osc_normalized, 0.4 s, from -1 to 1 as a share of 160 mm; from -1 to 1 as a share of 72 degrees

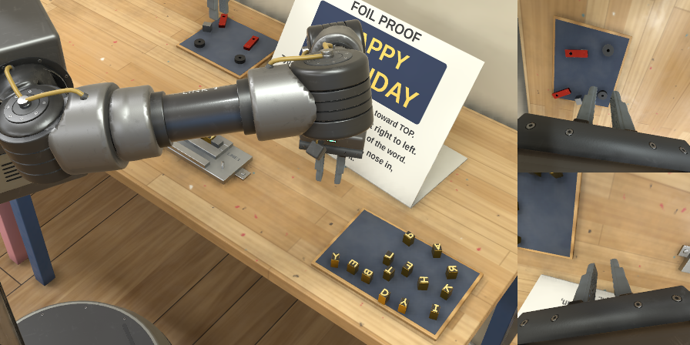R 546 -235 79, 0 0 -100, -77 63 0, 23. L 563 281 123, 0 0 -100, -91 -41 0, 23. Base. Camera -10 -1035 1055, 32 63 -71, 89 -45 1

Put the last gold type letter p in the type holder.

[0.338, -0.622, -0.085, -0.005, 0.000, -0.336, 0.58, 0.000, 0.000, 0.000, 0.000, 0.000, 0.000, 0.58, 0.000, 0.000, 0.000]
